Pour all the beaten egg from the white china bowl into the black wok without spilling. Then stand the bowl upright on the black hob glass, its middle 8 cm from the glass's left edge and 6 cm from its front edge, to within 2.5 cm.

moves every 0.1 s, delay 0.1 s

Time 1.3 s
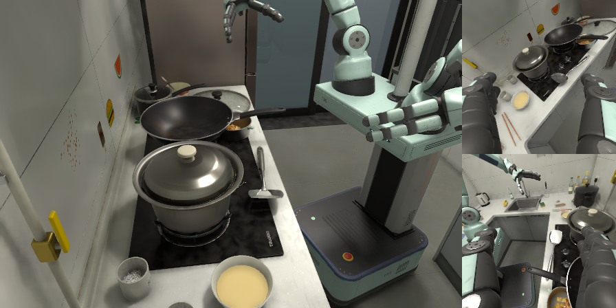C535 R518575544533540414406522474153t500408677i515590678m485590678e576517622 L580590407419546538554530578152t500592677i515409678m485409678e674514448

hold
Lt500502499i500498499m500498499
Lt500510494i500490495m500490495
Lt500520487i500480489m500480489
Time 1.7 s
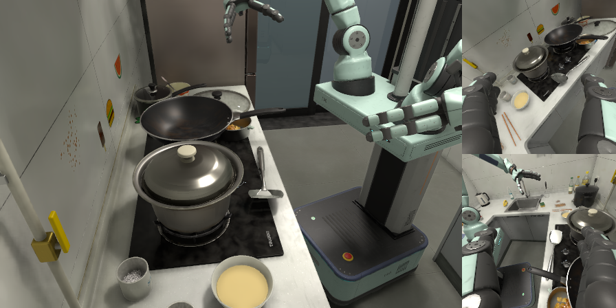C535 R518575544533540414406522474153t500408677i515590678m485590678e576517622 L580590407419546538554530579152t500595675i515407677m485407677e674514448

Lt500524482i500479486m500479486
Lt500520484i500481486m500481486
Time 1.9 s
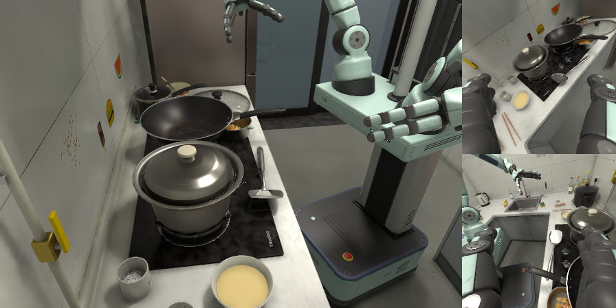C535 R518575544533540414406523474153t500408677i515590678m485590678e576517622 L580590407419546538554530579152t500609666i515393669m485393669e674514448

hold
Lt500503497i500493495m500493495
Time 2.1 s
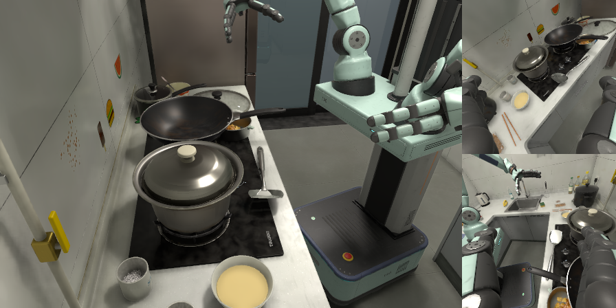C535 R518575544533540414406523474153t500408677i515590678m485590678e576517622 L580590407419546538554530579152t500619657i515384662m485384662e674514448

hold
Lt500497502i500501500m500501500
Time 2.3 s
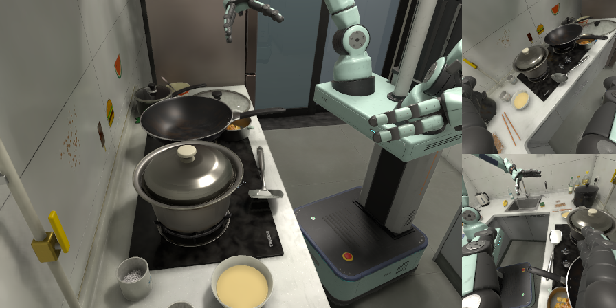C535 R518575544533540414406523474153t500408677i515590678m485590678e576517622 L580590407419546538554530579152t500619656i515381660m485381660e674514448

L498502499500499500500t500494505i500506503m500506503
L494505497501498499500t500494505
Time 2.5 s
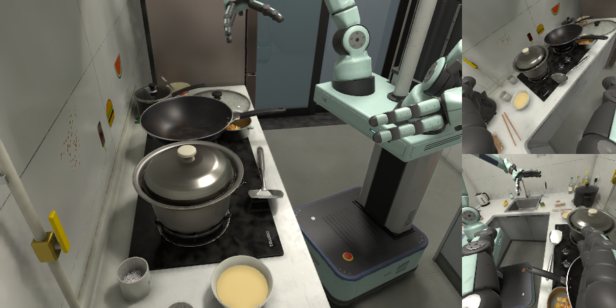C535 R518575544533540414406523474153t500408677i515590678m485590678e576517622 L579590407419546537554530579152t500617658i515384662m485384662e674514448

L487511493501495497500i500506503m500506503
L479518489502493496500t500496504i500505504m500505504
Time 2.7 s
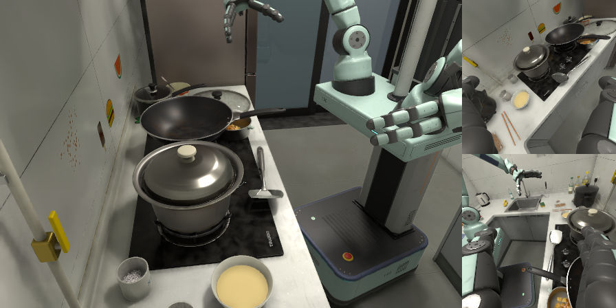C535 R518575544533540414406522474153t500408677i515590678m485590678e576517622 L577592406419547535552529581152t500614661i515388663m485388663e673515447

L472524487503490495500t500501500i500501501m500501501
L466529484503488494500t500494504i500505503m500505503
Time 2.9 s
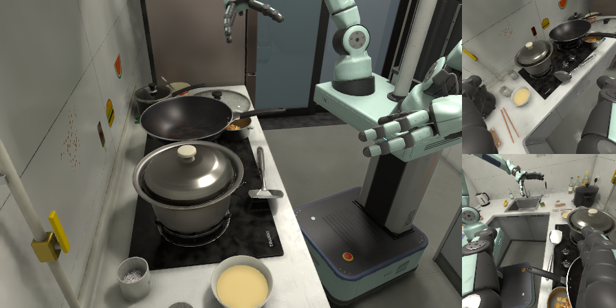C535 R518575544533540414406522474153t500408677i515590678m485590678e576517622 L571597403419549531547525585152t500612663i515390665m485390665e670516444

L464531482503487494500t500498502i500502501m500502501
L463532482503486494500t500494504i500505503m500505503
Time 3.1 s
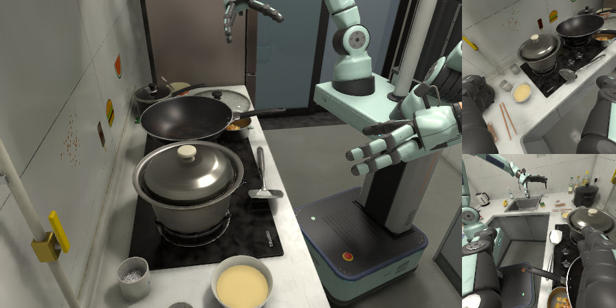C535 R518575544533540414406522474153t500408677i515590678m485590678e577517622 L563604399418552525541520589152t500610664i515392666m485392666e666519439

L464533482502486493500t500490506i500508505m500508505
L464533482502486493500t500501500i500499500m500499500
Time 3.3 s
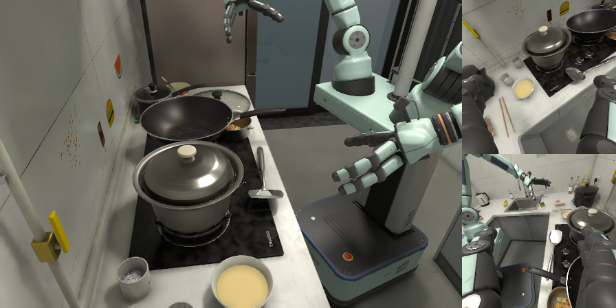C535 R518575544533540414406522474153t500408677i515590678m485590678e577517622 L556611395419555519533516593152t500606667i515395668m485395668e661521436

L464533482503485493500t500503498
L464534482503485493500
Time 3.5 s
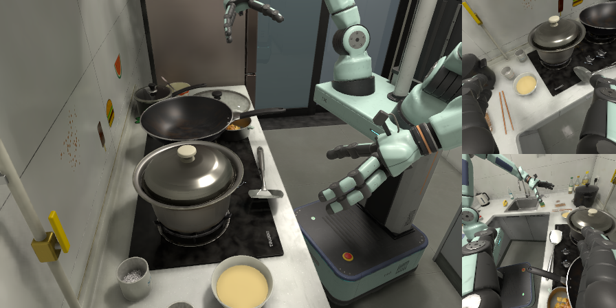C535 R518575544533540414406522474153t500408677i515590678m485590678e577517622 L548618391420559512524512596152t500608667i515394668m485394668e655524432

L464534482502486493500
L464535483502486494500
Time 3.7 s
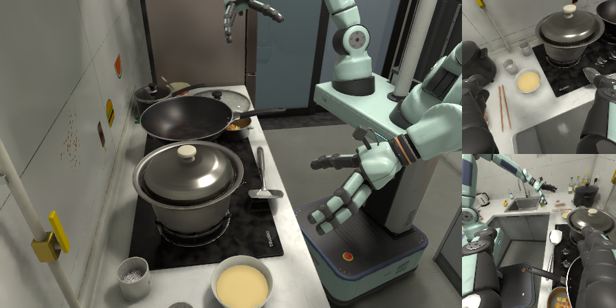C535 R518575544533540414406522474153t500408677i515590678m485590678e577517622 L540626387423563506515509598152t500609665i515392667m485392667e648528429

L465535483503486494500
L465536484503486493500
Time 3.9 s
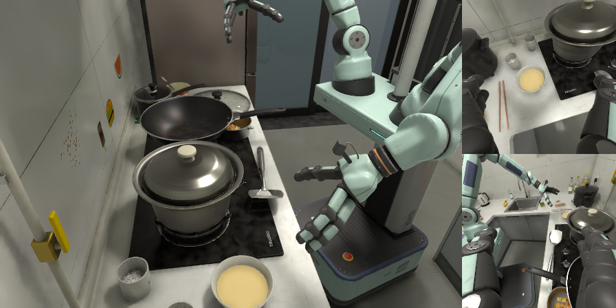C535 R518575544533540414406522474153t500408677i515590678m485590678e577517622 L533633384425566500506506600152t500609665i515392667m485392667e640533427

L466537484503486493500
L466538485502486493500
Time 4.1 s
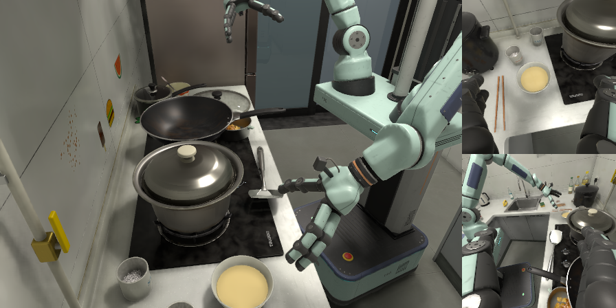C535 R518575544533540414406522474153t500408677i515590678m485590678e577517622 L526641380429570495496503600152t500609665i515392667m485392667e630538427

L468538486502486494500
L470537487502487494500
